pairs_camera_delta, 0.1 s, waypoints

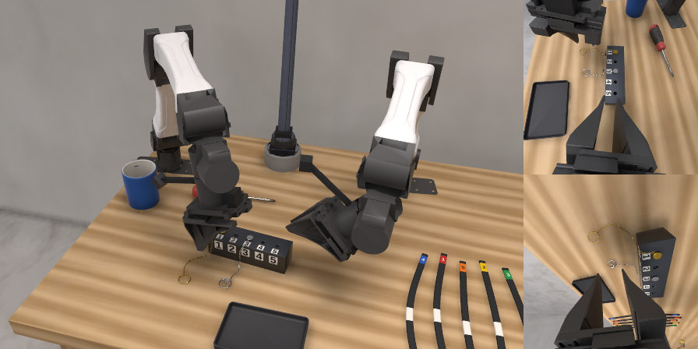R -109 126 899, 15 91 40, 40 -42 81, 36. L 61 93 881, -65 45 61, 46 -41 79, 20. Camera 700, 1 -83 -56

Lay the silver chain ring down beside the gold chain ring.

R: position x=-40 y=-31 z=-9 rotation rx=-3.2 ry=+4.3 rz=+1.6 | L: position x=-1 y=-1 z=+1 rotation rx=+0.1 ry=+0.7 rz=+0.4
